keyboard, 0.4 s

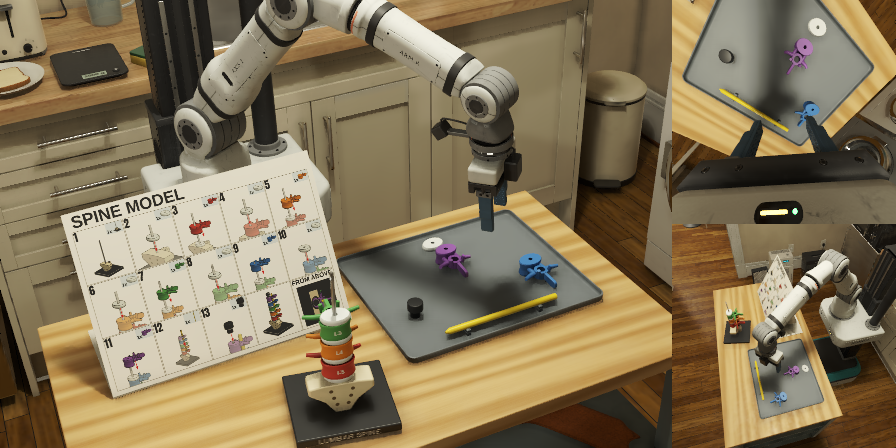R 213 874 1369, 7 99 8, 41 -10 91, 62. Base. Camera 1893, -3 54 84, 100 6 0

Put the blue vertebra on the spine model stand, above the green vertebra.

> d40 f32 w28 i6 e22 j7
